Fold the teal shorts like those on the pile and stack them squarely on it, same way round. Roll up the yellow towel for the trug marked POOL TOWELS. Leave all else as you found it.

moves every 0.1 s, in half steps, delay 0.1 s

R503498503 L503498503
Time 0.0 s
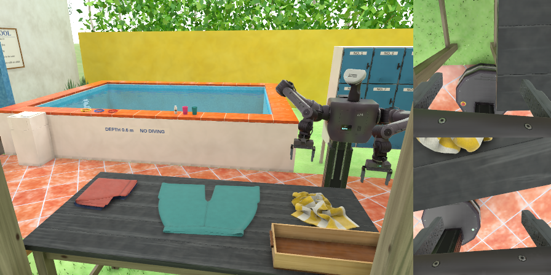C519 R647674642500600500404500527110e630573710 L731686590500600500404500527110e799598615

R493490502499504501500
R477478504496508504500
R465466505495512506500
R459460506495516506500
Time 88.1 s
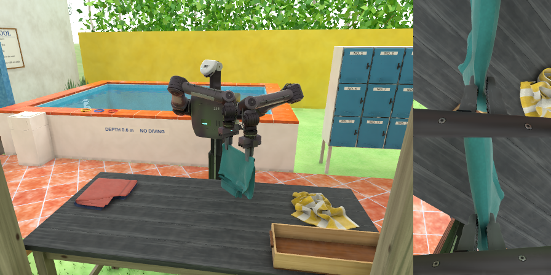C519 R526643616500600500413500451011e456556637 L549643575500600501587500549011e610565616

B500447451
B500455458
B500464467
B501476477
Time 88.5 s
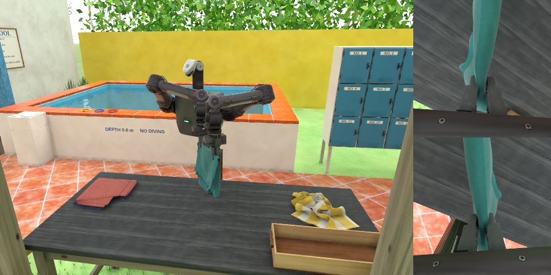C519 R491643623500600500406500465011e426556654 L507643580500600501594500535011e575565611

B501488489
B502494494
B507491490
B514481479
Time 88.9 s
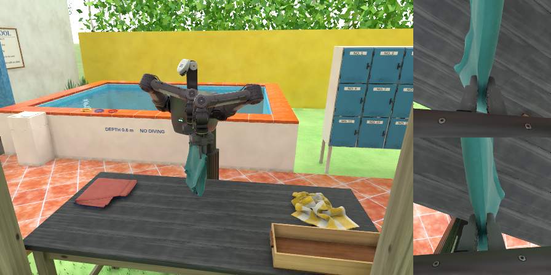C519 R481643627500600500405500469011e417556661 L495643582500600500595500530011e563565610

L487496505499500499500 B521470467
B527460458
B531453451
B533449447
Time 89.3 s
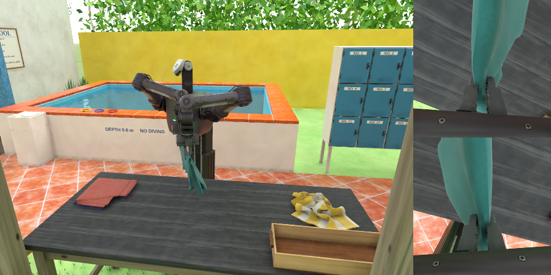C519 R460643626499600500402499478011e397556667 L470643581499600500598500522011e538564602

L507498504 B533447444
B533448444
B532450446
B530454451
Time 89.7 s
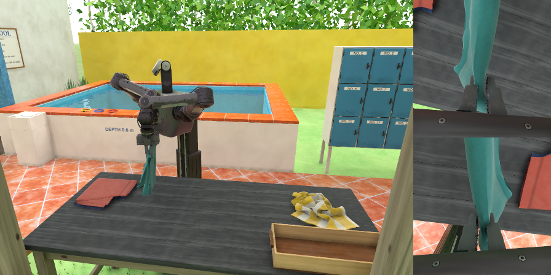C519 R418643631500600500400500495011e365556681 L420643585500600500600500505011e493565594

B527459456
B522467464
B516476474
B510486485
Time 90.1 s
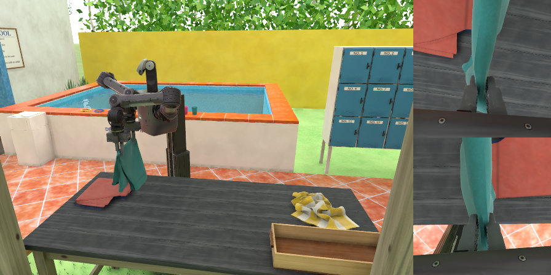C519 R386643641500600500400500509011e341556697 L381643595501600500600499491011e456565594

hold
hold
hold
hold
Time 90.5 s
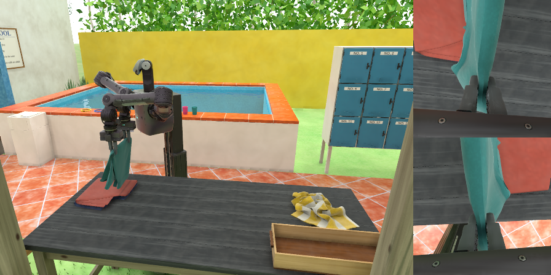C519 R381643643500600500401500511011e336556701 L375643597500600500599500488011e449565594

hold
hold
hold
hold
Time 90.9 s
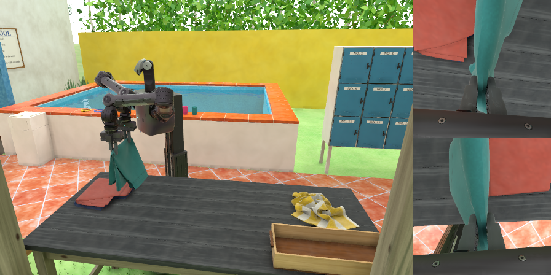C519 R381643643500600500401500511011e336556701 L375643597500600500599500488011e448565594

hold
hold
hold
hold
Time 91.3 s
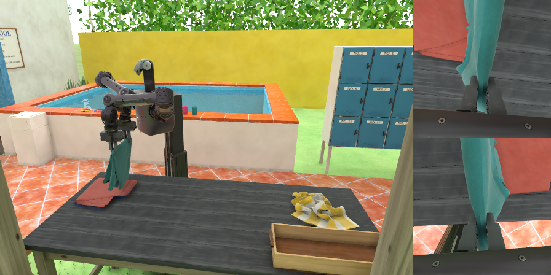C519 R381643643500600500401500511011e336556701 L376643597500600500599500488011e449565594

hold
hold
hold
hold
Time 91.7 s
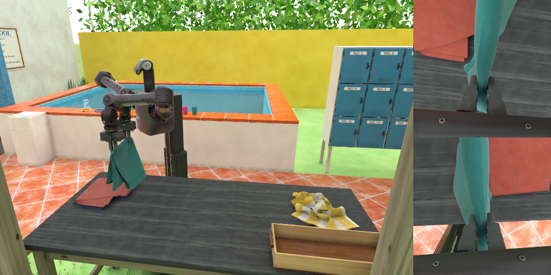C519 R381643643500600500401500511011e336556701 L375643597500600500599500488011e448565594

hold
hold
hold
hold
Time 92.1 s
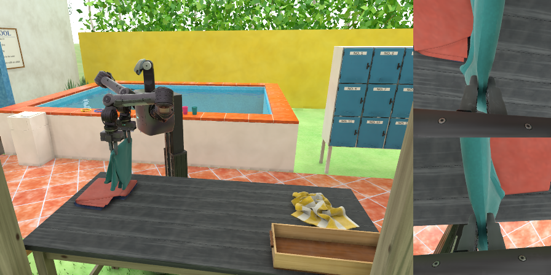C519 R381643643500600500401500511011e336556701 L375643597500600500599500488011e448565594

hold
hold
hold
hold
